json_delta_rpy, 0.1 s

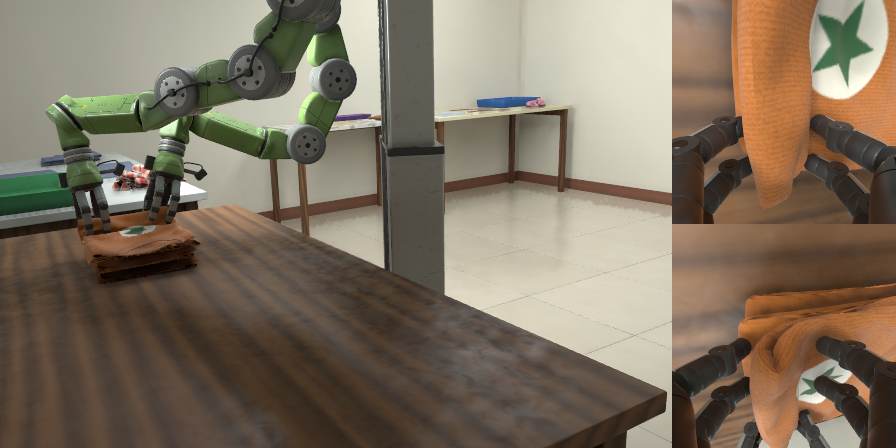R 458 -13 854, 20 38 -90, -50 83 24, 51, tips 19 -33 146, 18 33 147, -18 33 146, -18 -33 147. L 574 54 847, -18 18 -97, -49 83 25, 37, tips 18 28 146, 18 -25 145, -18 -25 145, -18 25 145. Base. Camera 24 1360 1156, 2 -97 -24, -100 -1 -5

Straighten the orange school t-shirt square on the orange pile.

{"right": {"position": {"x": 1.6, "y": -2.7, "z": 0.3}, "rotation": {"roll": -0.4, "pitch": -0.3, "yaw": 0.0}}, "left": {"position": {"x": 2.0, "y": -2.9, "z": 0.5}, "rotation": {"roll": -0.3, "pitch": -0.3, "yaw": 0.0}, "grip": 0.27, "ring": {"ring_x": 0.0, "ring_y": 0.4, "ring_z": 1.0}}}
